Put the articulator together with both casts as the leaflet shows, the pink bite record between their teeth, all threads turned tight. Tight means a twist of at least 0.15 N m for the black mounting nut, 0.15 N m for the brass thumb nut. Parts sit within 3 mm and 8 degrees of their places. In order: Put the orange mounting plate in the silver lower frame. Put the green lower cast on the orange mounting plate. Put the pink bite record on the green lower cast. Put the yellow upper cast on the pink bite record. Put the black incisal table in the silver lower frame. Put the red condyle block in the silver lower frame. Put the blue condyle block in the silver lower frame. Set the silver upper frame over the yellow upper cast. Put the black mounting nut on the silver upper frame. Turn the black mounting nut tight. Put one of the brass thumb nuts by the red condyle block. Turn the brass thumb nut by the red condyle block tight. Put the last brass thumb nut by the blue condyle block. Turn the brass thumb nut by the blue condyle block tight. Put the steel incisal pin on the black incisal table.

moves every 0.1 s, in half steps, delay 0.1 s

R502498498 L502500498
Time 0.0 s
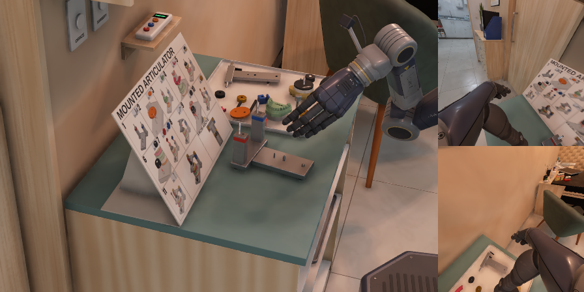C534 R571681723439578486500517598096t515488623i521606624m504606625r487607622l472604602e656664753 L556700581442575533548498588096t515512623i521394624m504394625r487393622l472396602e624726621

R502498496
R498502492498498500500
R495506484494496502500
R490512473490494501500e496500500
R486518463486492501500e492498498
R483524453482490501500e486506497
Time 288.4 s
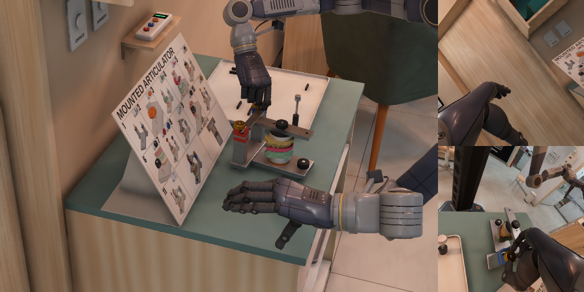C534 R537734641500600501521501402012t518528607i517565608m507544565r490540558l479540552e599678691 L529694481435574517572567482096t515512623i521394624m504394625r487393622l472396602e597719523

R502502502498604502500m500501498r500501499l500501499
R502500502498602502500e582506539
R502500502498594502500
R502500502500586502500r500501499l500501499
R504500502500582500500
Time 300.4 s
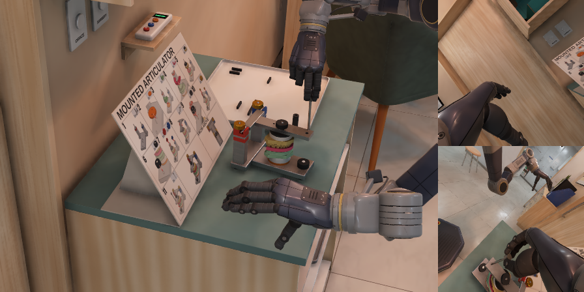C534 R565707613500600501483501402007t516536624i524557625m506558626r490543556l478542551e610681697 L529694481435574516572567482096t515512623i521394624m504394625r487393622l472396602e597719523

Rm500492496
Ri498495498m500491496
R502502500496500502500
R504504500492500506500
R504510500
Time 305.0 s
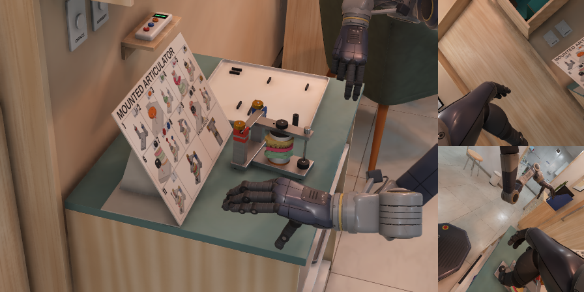C534 R590706619498600497482497402060t515509625i524584626m506584626r490540566l479540559e636687701 L529694481435574516572567482096t515512623i521394624m504394625r487393622l472396602e597719522

hold
hold
hold
hold
hold
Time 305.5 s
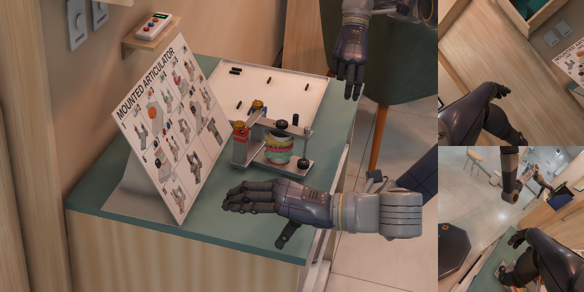C534 R590706619498600497482497402060t515509625i524584626m506584626r490540566l479540559e636687701 L529694481435574516572567482096t515512623i521394624m504394625r487393622l472396602e597719522

done
